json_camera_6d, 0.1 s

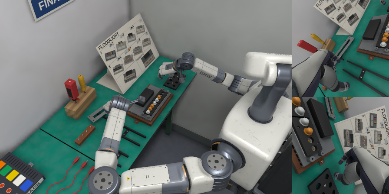R 113 -112 1483, 2 35 93, -99 -9 5, 15, tips 15 26 124, 15 68 125, 6 44 74, -10 40 66, -21 39 60. L -132 95 1191, 0 69 72, 41 66 -63, 44, tips 15 -6 124, 15 -87 125, 6 -43 75, -10 -40 66, -21 -39 59. Base. Camera 1068, 0 -69 -72
{"right": {"position": [0.113, -0.112, 1.483], "rotation": [-0.099, 0.931, -0.351, -0.995, -0.086, 0.053], "gripper": 0.015, "thumb": [0.015, 0.026, 0.124], "index": [0.015, 0.068, 0.125], "middle": [0.006, 0.044, 0.074], "ring": [-0.010, 0.040, 0.066], "little": [-0.021, 0.039, 0.060]}, "left": {"position": [-0.132, 0.095, 1.191], "rotation": [0.913, -0.294, 0.282, 0.408, 0.660, -0.631], "gripper": 0.044, "thumb": [0.015, -0.006, 0.124], "index": [0.015, -0.087, 0.125], "middle": [0.006, -0.043, 0.075], "ring": [-0.010, -0.040, 0.066], "little": [-0.021, -0.039, 0.059]}, "base": [0.000, 0.000, 0.000]}

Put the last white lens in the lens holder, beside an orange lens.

{"right": {"position": [0.129, -0.149, 1.523], "rotation": [-0.198, 0.906, -0.374, -0.979, -0.163, 0.123], "gripper": 0.015, "thumb": [0.015, 0.026, 0.124], "index": [0.015, 0.067, 0.125], "middle": [0.006, 0.044, 0.074], "ring": [-0.011, 0.040, 0.066], "little": [-0.021, 0.039, 0.060]}, "left": {"position": [-0.132, 0.095, 1.191], "rotation": [0.913, -0.294, 0.282, 0.408, 0.659, -0.632], "gripper": 0.044, "thumb": [0.015, -0.007, 0.124], "index": [0.015, -0.087, 0.125], "middle": [0.006, -0.043, 0.075], "ring": [-0.010, -0.040, 0.066], "little": [-0.021, -0.039, 0.059]}, "base": [0.000, 0.000, 0.000]}
